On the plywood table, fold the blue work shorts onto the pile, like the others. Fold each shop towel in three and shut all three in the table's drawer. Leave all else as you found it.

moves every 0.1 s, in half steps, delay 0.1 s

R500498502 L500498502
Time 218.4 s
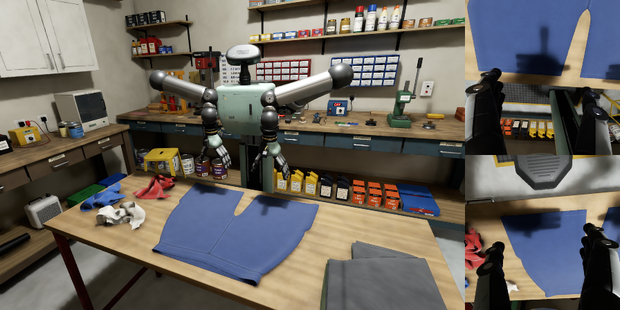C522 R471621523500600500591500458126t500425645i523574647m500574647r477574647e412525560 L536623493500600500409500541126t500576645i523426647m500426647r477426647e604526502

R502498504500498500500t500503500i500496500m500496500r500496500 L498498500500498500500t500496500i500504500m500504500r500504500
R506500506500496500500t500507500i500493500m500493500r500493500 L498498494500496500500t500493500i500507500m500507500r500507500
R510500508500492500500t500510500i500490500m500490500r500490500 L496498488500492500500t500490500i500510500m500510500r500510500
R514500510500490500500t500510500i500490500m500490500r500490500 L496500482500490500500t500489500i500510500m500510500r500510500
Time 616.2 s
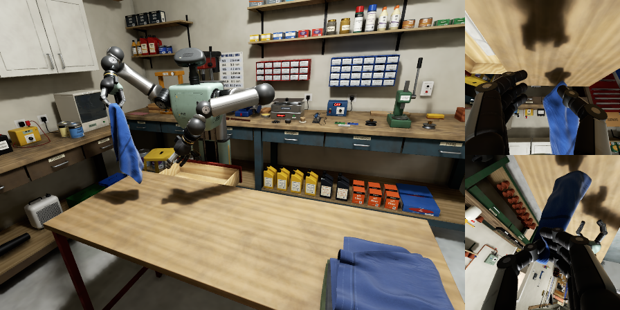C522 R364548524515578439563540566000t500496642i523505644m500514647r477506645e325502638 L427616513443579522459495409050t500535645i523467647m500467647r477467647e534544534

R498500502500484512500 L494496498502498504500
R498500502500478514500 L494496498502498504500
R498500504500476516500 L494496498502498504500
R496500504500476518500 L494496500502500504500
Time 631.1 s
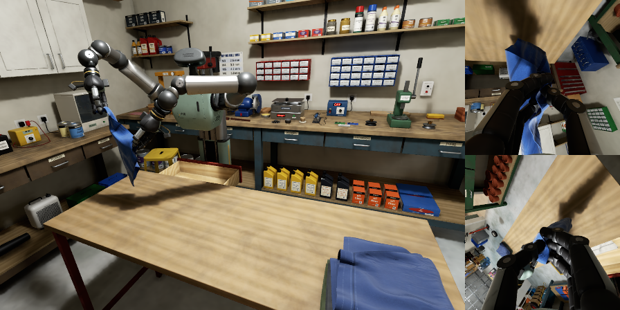C522 R355548513519588457467547582000t500496642i523505644m500514647r477506645e339497622 L396583496434575492485476404000t500505645i523507643m500488650r477505643e513530530

R494512482500528500500 L514476470486500480500
R496516482500528500500 L514478470488500480500
R496520482502528502500 L512480472488500480500
R496522480502528502500 L510480472486500480500
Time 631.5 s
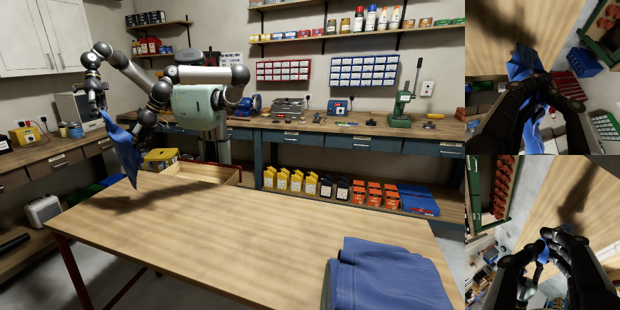C522 R354551508510589455485546588000t500496642i523505644m500514647r477506645e341498618 L399579488446583485480470407000t500505645i523507643m500488650r477505643e506521533

R498524480502526500500 L512482470486500480500
R498526480500528500500 L512484472488500480500
R500528480500528502500 L508484474488502480500
R500528480502528502500 L508486474488502480500
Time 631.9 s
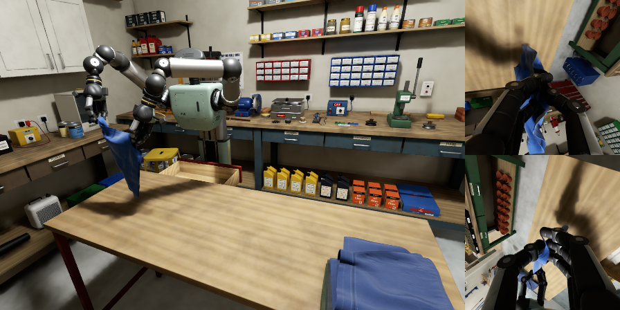C522 R353556503500590456504544590000t500496642i523505644m500514647r477506645e345500612 L402575481458588477475464410000t500504645i523507643m500488650r477505643e497515535

R500530478502528500500 L508486472486500480500
R504534478502528500500 L508488472486500480500
R502534478500526500500 L506488474486500482500
R502530480500524502500 L506490478488500484500
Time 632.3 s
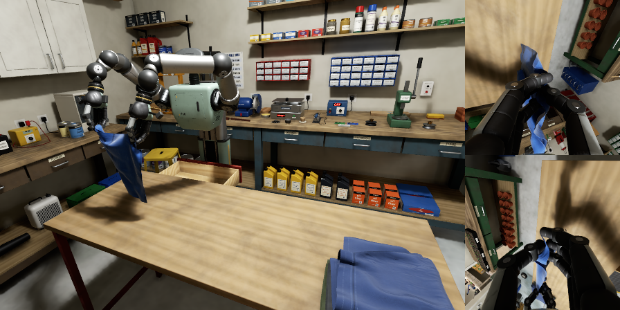C522 R353563498491590458522543588000t500496642i523505644m500514647r477506645e350503604 L404572475471591469468461414000t500504645i523507643m500488650r477505643e487510539

R502526484502522502500 L504490482490500484500
R502518490500516500500 L504492488492500488500
R502512494500510500500 L504494492494500492500
R502506500500506500500
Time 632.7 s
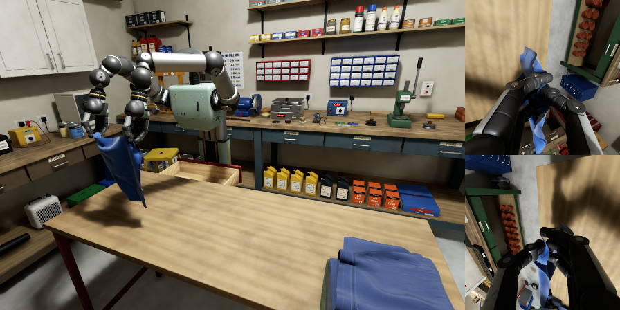C522 R353569493484590461535543583000t500496642i523505644m500514647r477506645e355506597 L405570470481591463463458417000t500504645i523507643m500488650r477505643e479508542

R502500502 L502496502
L502498502
hold
hold
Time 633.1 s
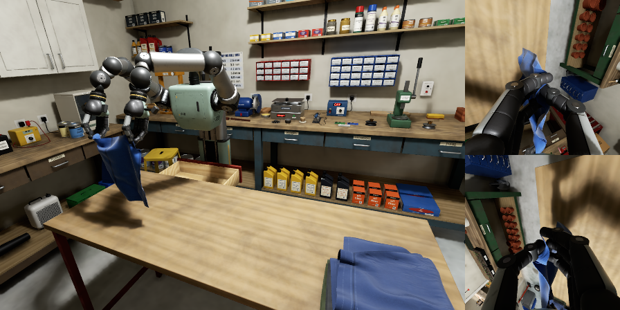C522 R353570493483591461538542582000t500496642i523505644m500514647r477506645e356507596 L405570469483591461463458417000t500504645i523507643m500488650r477505643e478508542

hold
hold
hold
hold
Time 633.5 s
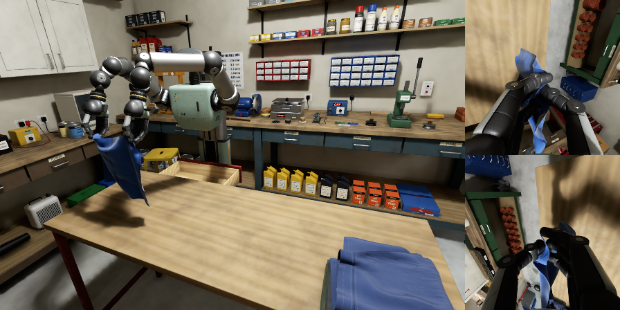C522 R353570493483591461538542582000t500496642i523505644m500514647r477506645e356507596 L405570469483591461463458417000t500504645i523507643m500488650r477505643e477508542

hold
hold
hold
hold
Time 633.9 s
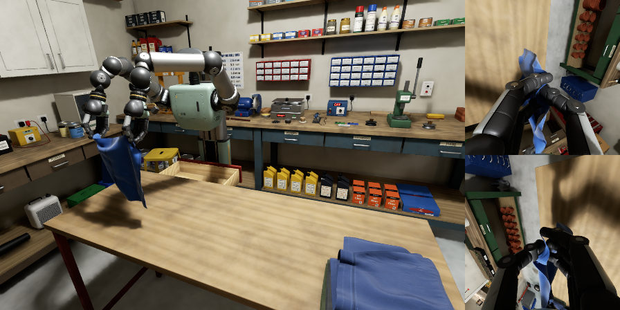C522 R353570493483591461537543582000t500496642i523505644m500514647r477506645e356507596 L405570469483591461463458417000t500504645i523507643m500488650r477505643e477508542

hold
hold
hold
hold
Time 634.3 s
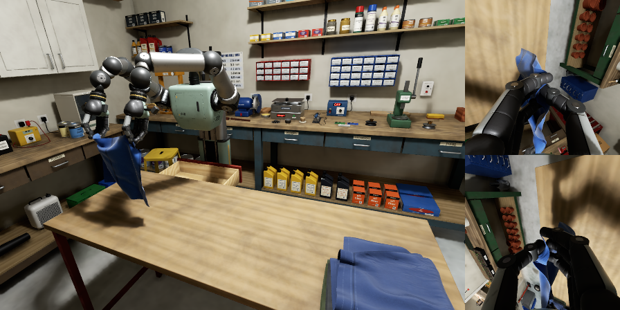C522 R353570493483591461537543582000t500496642i523505644m500514647r477506645e356507596 L405570469483591461463458417000t500504645i523507643m500488650r477505643e478508542

hold
hold
hold
hold
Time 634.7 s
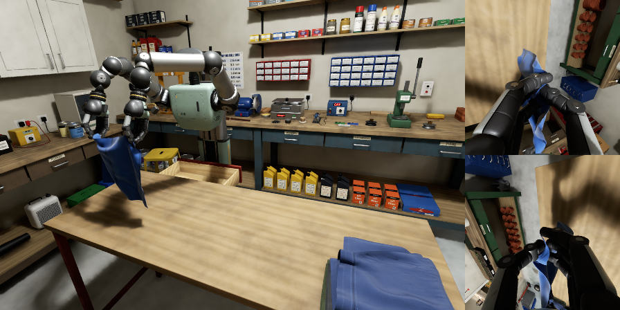C522 R353570493483591461537543582000t500496642i523505644m500514647r477506645e356507596 L405570469483591461463458417000t500504645i523507643m500488650r477505643e478508542

hold
hold
hold
hold
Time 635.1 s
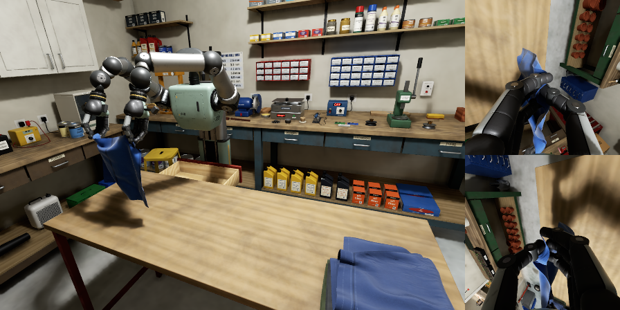C522 R353570493483591461537542582000t500496642i523505644m500514647r477506645e356507596 L405570469483591461463458417000t500504645i523507643m500488650r477505643e478508542

hold
hold
hold
hold
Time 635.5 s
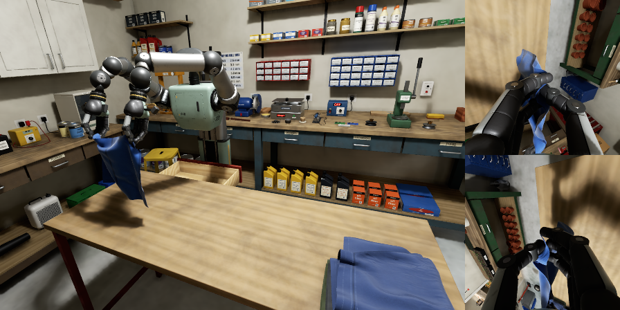C522 R353570493483591461537542582000t500496642i523505644m500514647r477506645e356507596 L405570469483591461463458417000t500504645i523507643m500488650r477505643e478508542

hold
hold
hold
R500502502 L502502502
R498506504 L502506502
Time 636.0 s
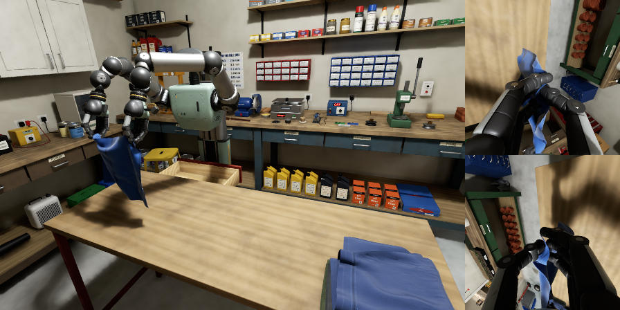C522 R353570493483591461537542582000t500496642i523505644m500514647r477506645e356507596 L405570469483591461463458417000t500504645i523507643m500488650r477505643e478508542

R496512504 L504510500
R494514504 L506514500
R494516504 L506516500
R494520504 L506518498
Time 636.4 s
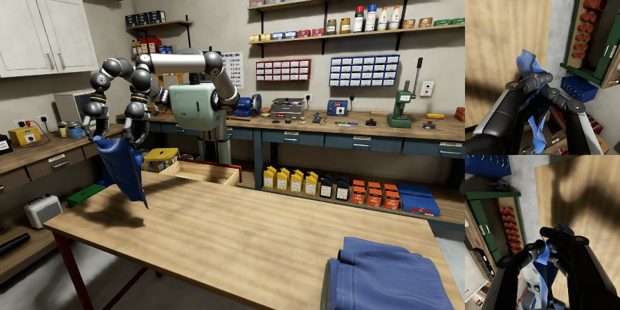C522 R352573493483591461537542582000t500496642i523505644m500514647r477506645e355508596 L406573468483591461463458417000t500504645i523507643m500488650r477505643e479509541

R494520504 L506518500e500506496
R494516504e502506494 L506516500
R496510504e506502494 L504510500
R498504504500500500500e504506492 L504508502
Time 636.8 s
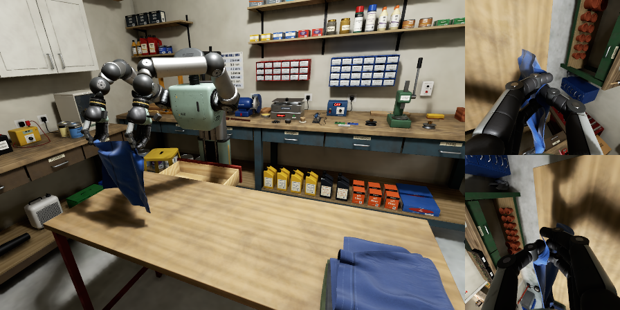C522 R350577493483591461538542582000t500496642i523505644m500514647r477506645e353509596 L407577467483591461462458418000t500504645i523507643m500488650r477505643e480510540

R500502504
hold
hold
hold
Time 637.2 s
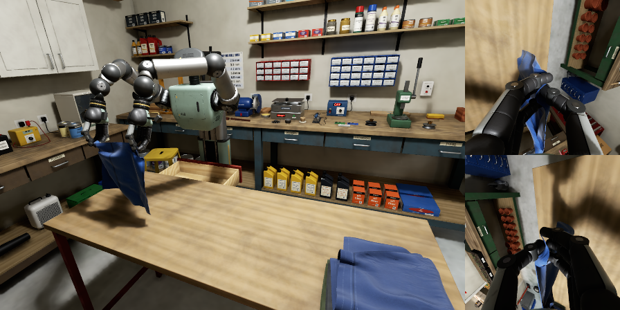C522 R350578493483591462538542583000t500496642i523505644m500514647r477506645e353509596 L407578467483591461463458417000t500504645i523507643m500488650r477505643e480510540

hold
hold
R500498504 L502496502
hold
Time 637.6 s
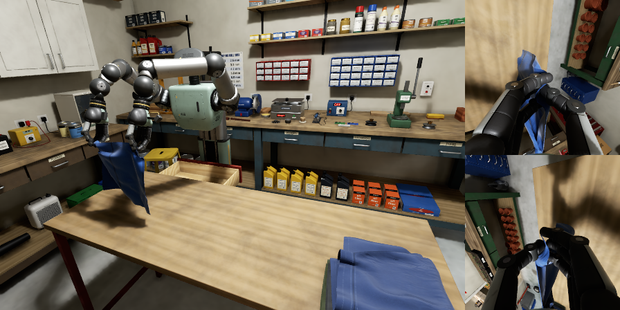C522 R350578493483591462538542583000t500496642i523505644m500514647r477506645e353509596 L407578467483591461463458417000t500504645i523507643m500488650r477505643e480510540

hold
hold
hold
hold
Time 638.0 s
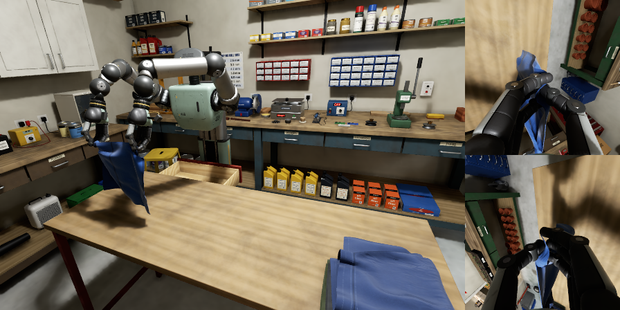C522 R350578493483591462538542583000t500496642i523505644m500514647r477506645e352509597 L407578467483591461463458417000t500504645i523507643m500488650r477505643e480510540

hold
hold
hold
hold
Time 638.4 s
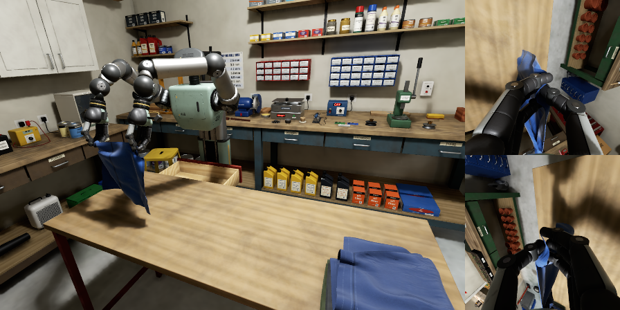C522 R350578493483591461538542583000t500496642i523505644m500514647r477506645e352509597 L407578467483591461463458417000t500504645i523507643m500488650r477505643e480510540

hold
hold
hold
hold
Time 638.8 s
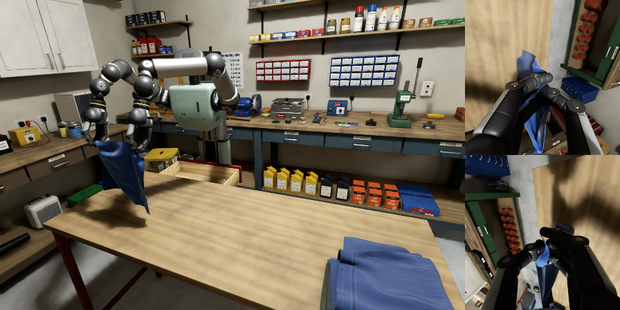C522 R350578493483591462538542583000t500496642i523505644m500514647r477506645e352509597 L407578467483591461463458417000t500504645i523507643m500488650r477505643e480510540

hold
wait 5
R502504508 L504504510
R506510516 L506512516
R510518524 L510518522
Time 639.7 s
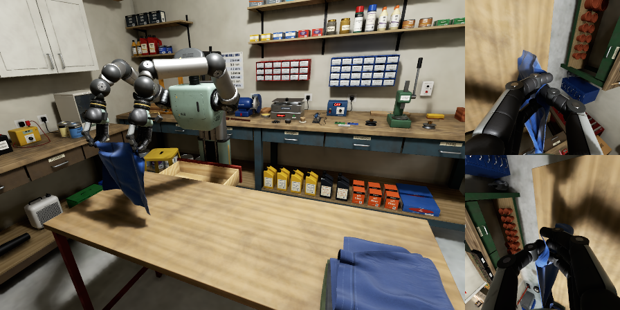C522 R350579494483591462537542583000t500496642i523505644m500514647r477506645e352509597 L408579468483591461463458417000t500504645i523507643m500488650r477505643e481510540

R512524530 L512526528
R515532534 L517532534
R517536538 L517536538
R519538542 L519536540
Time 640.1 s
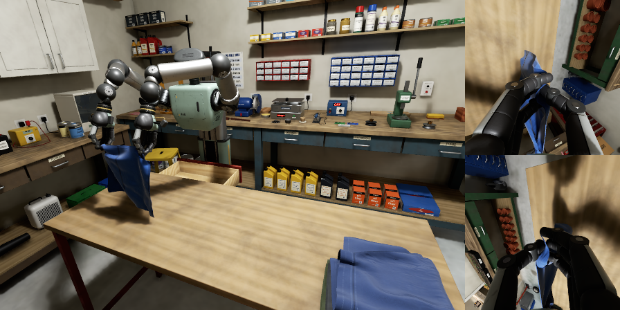C522 R353585500482591461537542582000t500496642i523505644m500514647r477506645e347509600 L411585474483591461463458417000t500504645i523507643m500488650r477505643e487511538

R519536542 L519536542
R519536542 L519536542
R519538542 L519538542
R517538540 L519538540
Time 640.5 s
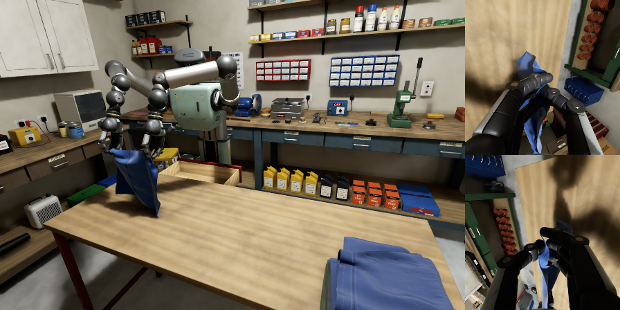C522 R357593509482591461537542582000t500496642i523505644m500514647r477506645e341510603 L414593482483591461463458418000t500504645i523507643m500488650r477505643e494513537

R517538540 L519540538
R519540540 L519540538e516510494
R519540540 L519538540e514508496
R517538540 L519538538e514512494
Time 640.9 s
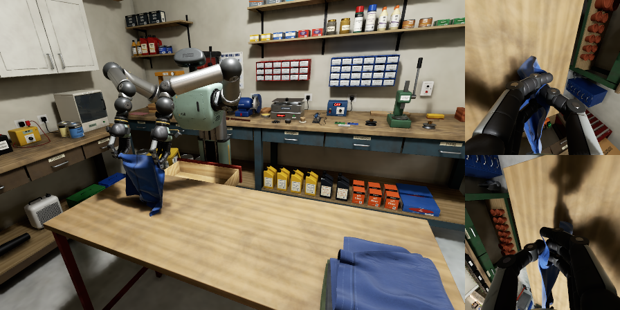C522 R361602517482591461537542582000t500496642i523505644m500514647r477506645e337512605 L418602490483591461463458417000t500504645i523507643m500488650r477505643e498515535

R517538540e494508498 L519540538e512516492
R517540538502500500500 L517540538e510514492
R517540538 L517540538
R517540538 L517540538
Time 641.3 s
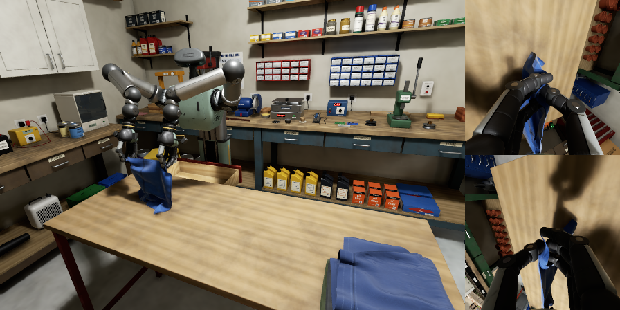C522 R364611524482591462537542583000t500496642i523505644m500514647r477506645e335514605 L422611498482591461463458417000t500504645i523507643m500488650r477505643e501518534

R517542538 L517540538502500500500
R515542538 L517540536
R515542538502500498500 L519544536
R517542538 L519542536
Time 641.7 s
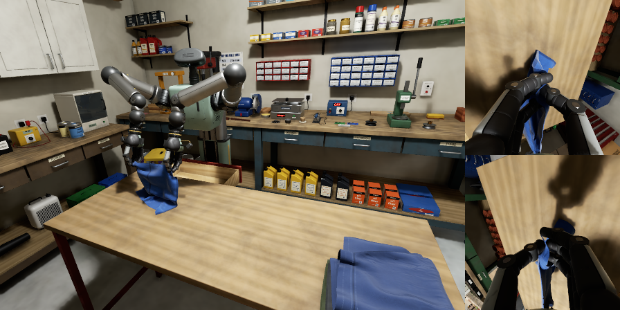C522 R367620532482591462538542583000t500496642i523505644m500514647r477506645e334517604 L425620506483591462463458417000t500504645i523507643m500488650r477505643e503521532

R517540538 L517542538
R517540538e504514484 L515542538e492514492
R517540536 L517540538502500500500
R517542538502500500500 L519540538502500498500
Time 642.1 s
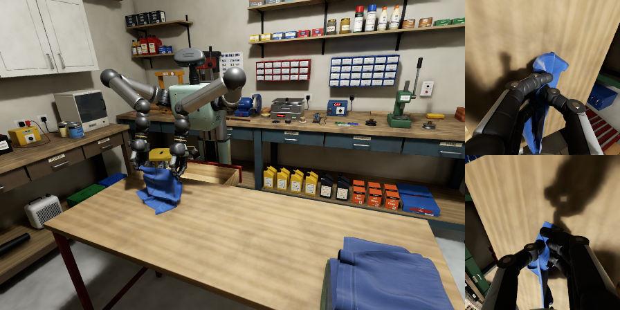C522 R371629540483591463538541583000t500496642i523505644m500514647r477506645e333521601 L428630514482591462463459417000t500504645i523507643m500488650r477505643e502525530

R517542540 L517540536502500498500
R517540538502500500500 L517542536
R517540538502500498500 L517540538502500500500
R517540540502500498500 L517540540504500500500e498542486
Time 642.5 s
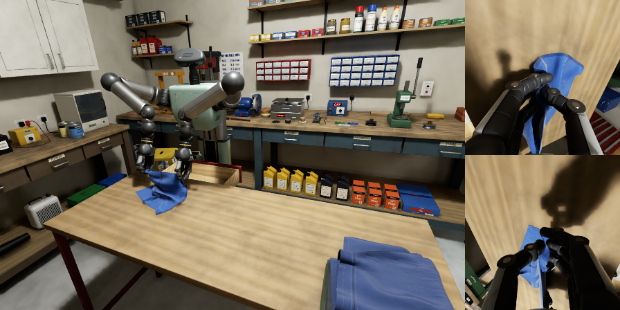C522 R374639547483592464538540584000t500496642i523505644m500514647r477506645e334525598 L432639521484592464462460417000t500504645i523507643m500488650r477505643e501529528

R517538540502500498500 L517538540e498548486
R519538540504500498500 L519538540502500498500e492538488
R519536540 L519534540504500498500e490530492
R517530538504500498500 L517530536504500498500e490522494
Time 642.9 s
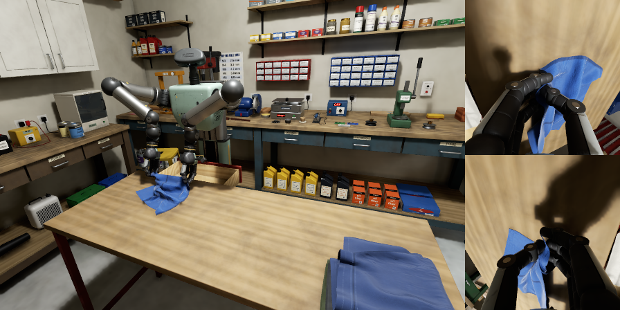C522 R378648556485593466538537585000t500496642i523505644m500514647r477506645e335531594 L436648530484593466462462416000t500504645i523507643m500488650r477505643e499537526

R515524534504500498500 L517526534504500498500e492520494
R512516528504500498500 L512516528504500498500
R508510520 L508510520
R504506512502500500500 L504506510
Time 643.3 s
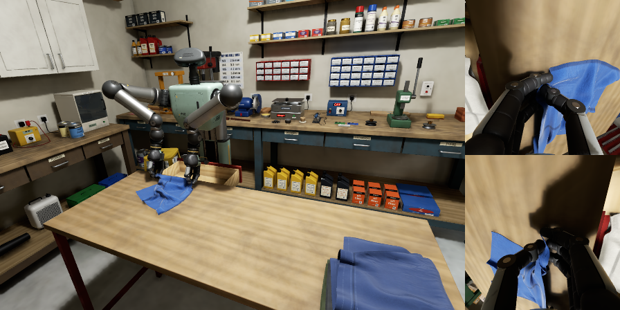C522 R381652562486594468539535585000t500496642i523505644m500514647r477506645e337535591 L439653536485594469461465414000t500504645i523507643m500488650r477505643e498541525

hold
hold
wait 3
R500498500 L498498502
hold
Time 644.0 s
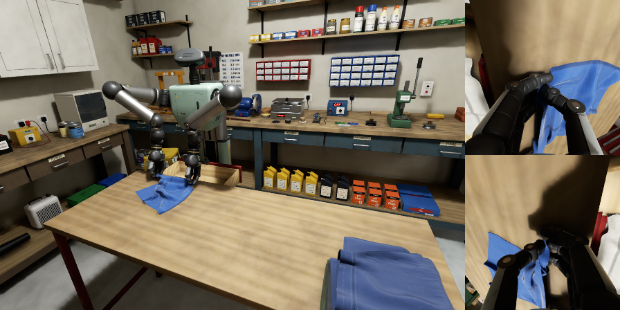C522 R381653563486594469539534586000t500496642i523505644m500514647r477506645e337536590 L439653536486594469461466414000t500504645i523507643m500488650r477505643e497542524

hold
hold
hold
hold
R504500512t500508496
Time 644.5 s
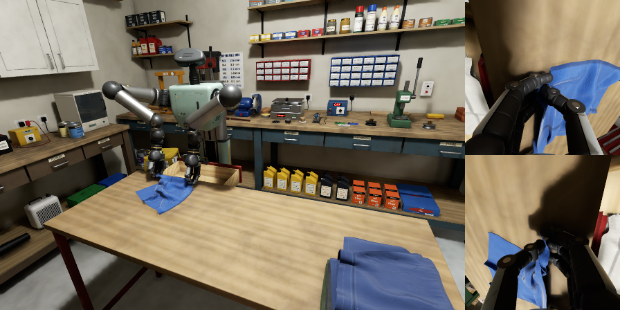C522 R381653562486594469539534586000t500496642i523505644m500514647r477506645e337536590 L439653536486594469461466414000t500504645i523507643m500488650r477505643e497542524

R506500522t500503498i500500501m500492497r500499500
R506500520502500498500t500493501i500507502m500498499r500506501
R506498512504500498500t500492503i500506502r500505502
R504498508506500498500t500488503i500508502m500502500r500508502e496496504
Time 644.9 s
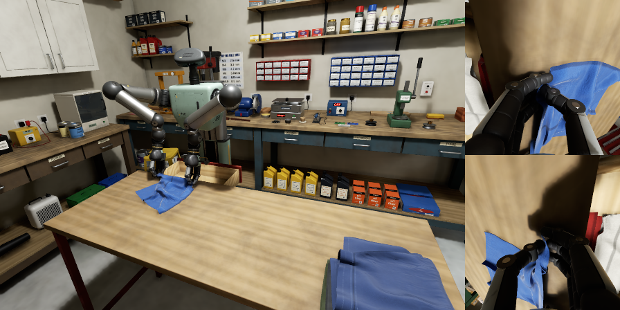C522 R382653565486594470539533586001t500494642i523507645m500513647r477507645e337536590 L439653536486594469461466414000t500504645i523507643m500488650r477505643e497542524

R502498508506500496500t500493502i500503501m500501500r500503501e494494508
R502496506506500496500t500493500i500505500m500504500r500505500
R502496508506500498500t500498500i500501500m500501500r500501500
R504496508506500498500t500496500i500504500m500504500r500504500
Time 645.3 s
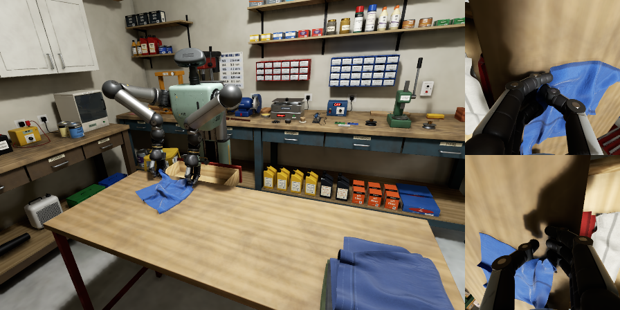C522 R383653567488596474540528587011t500485645i523513647m500514646r477514647e337535591 L439653536486594469461466414000t500504645i523507643m500488650r477505643e497542524

R504496508506500496500t500498500i500502500m500502500r500502500
R502496506506500496500t500495500i500505500m500505500r500505500
R502496506506500498500t500493500i500507500m500507500r500507500
R502494504506500498500t500490500i500510500m500510500r500510500
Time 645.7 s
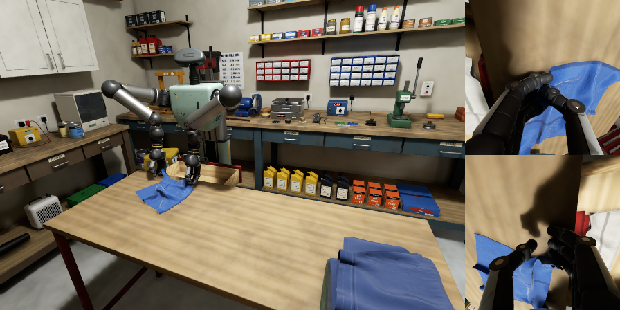C522 R383653568491597478540524588018t500481645i523517647m500517646r477517647e335534593 L439653536486594469461466414000t500504645i523507643m500488650r477505643e497542524

R502494502506500498500t500490500i500510500m500510500r500510500
R500496502504500498500
hold
hold
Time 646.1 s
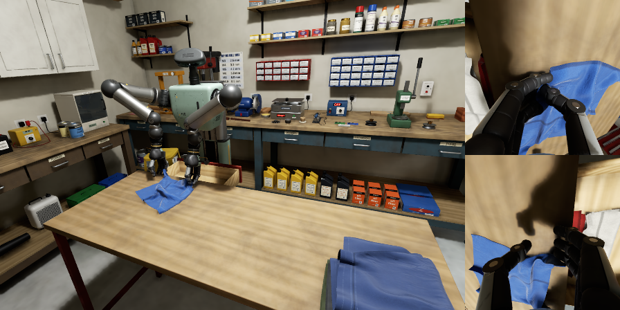C522 R384652568492598482541519589038t500471645i523527647m500528646r477528647e334534593 L439653536486594469461466414000t500504645i523507643m500488650r477505643e497542524

hold
R500490502t500502500i500498500m500499500r500498500
R498478502502500500500t500501500i500499500m500499500r500499500
R494462502t500505499i500497500m500498500r500497500
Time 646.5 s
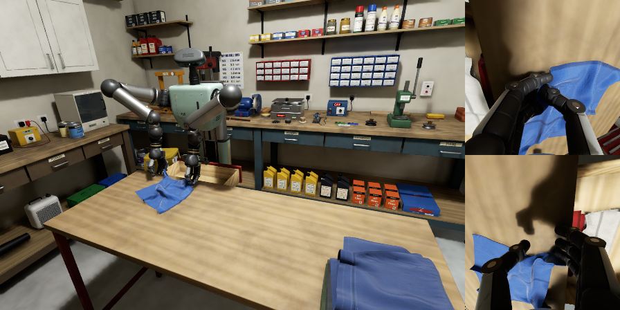C522 R384651568492598483541519589041t500470645i523528647m500529646r477528647e334533594 L439653536486594469461466414000t500504645i523507643m500488650r477505643e497542524

R494450502502500500500t500501500i500498500m500499500r500499500
R494452496502502498500t500504500i500495500m500496500r500496500
R492462488504506496500t500504500i500495500m500495500r500495500
R489470466506512496500t500505500r500495500
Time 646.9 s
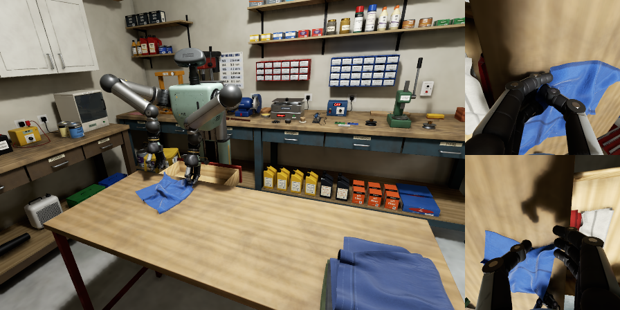C522 R382641568493599484542517589035t500473645i523525647m500526646r477525647e332527599 L439653536485594469461465414000t500504645i523507643m500488650r477505643e497542524

R485478448508516496500t500501500i500499500m500500501r500499500e502492502
R483486434506516496500t500505498i500497499m500498499r500498499e506498494
R483490428506516494500t500501500i500499500m500499500r500499500e510506488
R485496432506518494500t500502500i500499500m500498500
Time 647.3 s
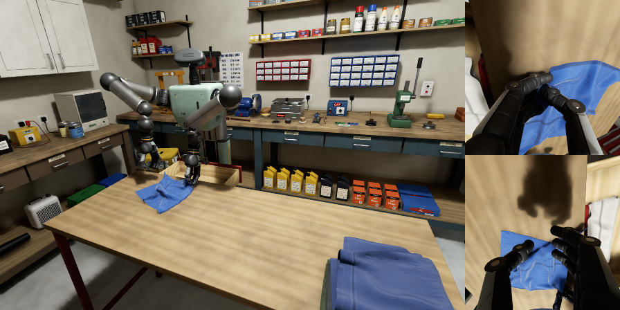C522 R379637556495599490552511585028t500477644i523521646m500523646r477522646e332525600 L439653536486594469461466414000t500504645i523507643m500488650r477505643e497542524

R487502436506522496500t500506498i500497499m500496499r500496499
R491510440506522496500t500512496i500493498m500493498r500493498
R495514442506522496500t500499500i500499500m500499500r500500501
R497516448506520496500t500495502i500503501r500502501
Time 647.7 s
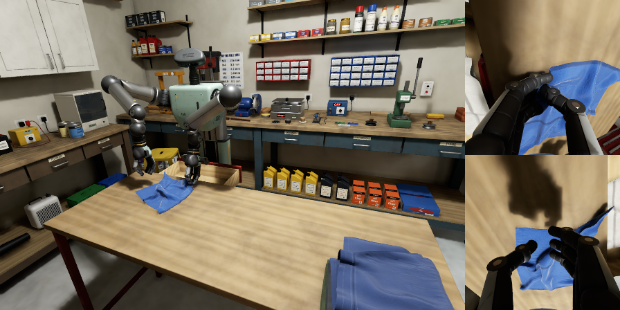C522 R377638542498600496565504576017t500484642i523517645m500518645r477517645e335529595 L439653536486594469461466414000t500504645i523507643m500488650r477505643e497542524

R497514454506518498500
R497510466504514498500r500502500
R500506478502510498500
R500502490
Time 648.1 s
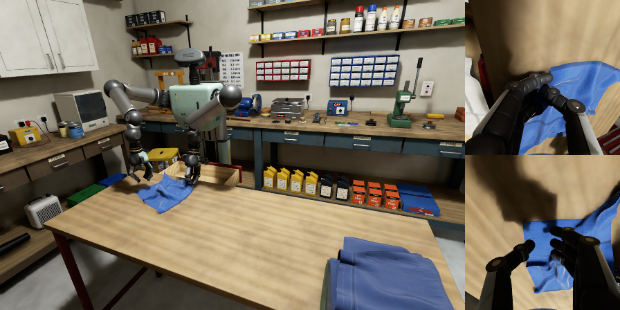C522 R376641532500600501574500567024t500478645i523521646m500520646r477521646e340534589 L439653536486594469461466414000t500504645i523507643m500488650r477505643e497542524

hold
hold
R502512496
R504524488
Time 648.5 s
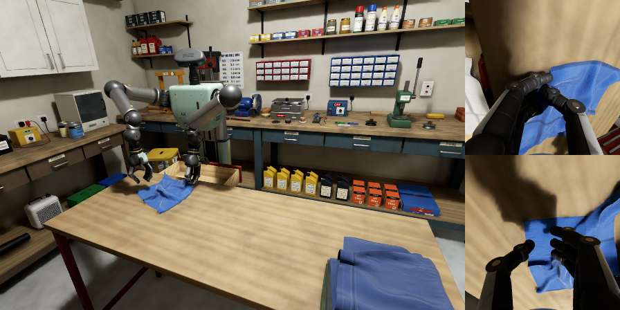C522 R376642531500600500575499567025t500478645i523521646m500520646r477521646e341535588 L439653536486594469461465414000t500504645i523507643m500488650r477505643e497542524

R504530486498500502500
R504528486
R504528492
R504528496e512518488
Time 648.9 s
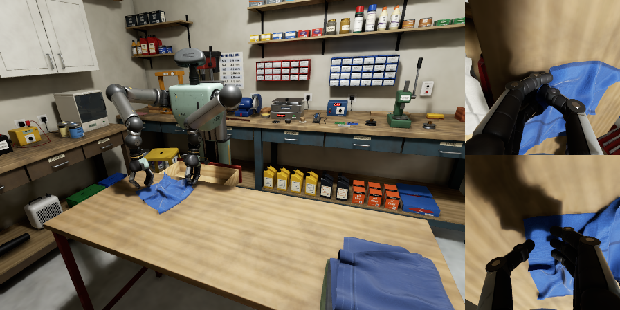C522 R377649528499600500575500567025t500478645i523521646m500520646r477521646e344539585 L439653536486594469461466414000t500504645i523507643m500488650r477505643e497542524

R502530500e510518490
R500528502e506520492
R500518502e504516494
hold
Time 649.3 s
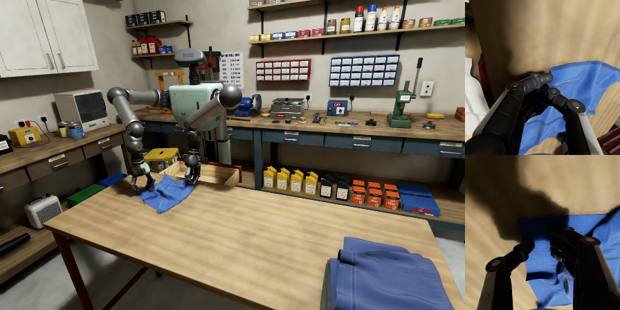C522 R377655527499600500575501567025t500478645i523521646m500520646r477521646e345543583 L439653536486594469461466414000t500504645i523507643m500488650r477505643e497542524

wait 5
Rr500500501
R498500502
R496500498
R492502496500498500500i500501501
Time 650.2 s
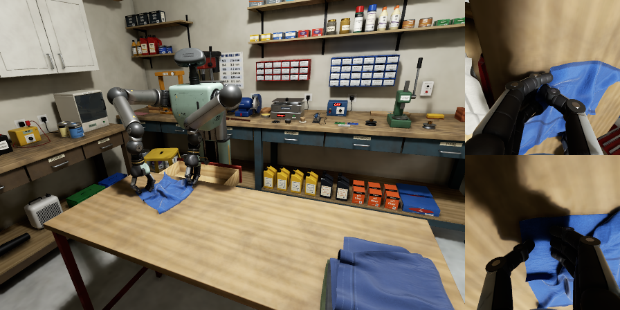C522 R377655527500600500575500567025t500478645i523521646m500520646r477521647e346543583 L439653536485594469461466414000t500504645i523507643m500488650r477505643e497542524

R488502492500494500500
R482502488500492500500i500500501
R478502484500490500500
R476502484500488500500
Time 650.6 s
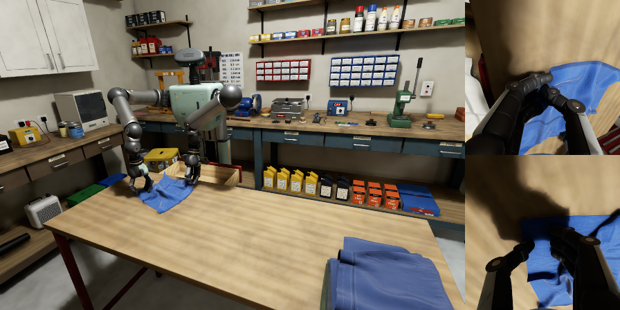C522 R375655525500600500572500569025t500478645i523522647m500520646r477521647e346544583 L439653536485594469461465414000t500504645i523507643m500488650r477505643e497542524

R476502482498488500500
R476500482498488500500
R476502482498488500500i500498499r500500499
R476502482500488500500
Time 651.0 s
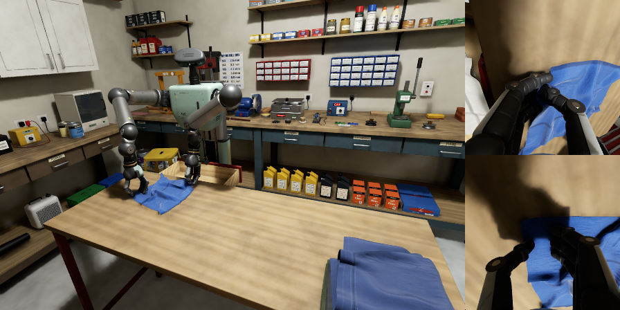C522 R371655521500600500566500575025t500478645i523522647m500520646r477521647e347544582 L439653536485594469461465414000t500504645i523507643m500488650r477505643e497542524

R474500482500488502500
R474500482498488500500i500499500
R476500484498488500500
R474500486500488500500
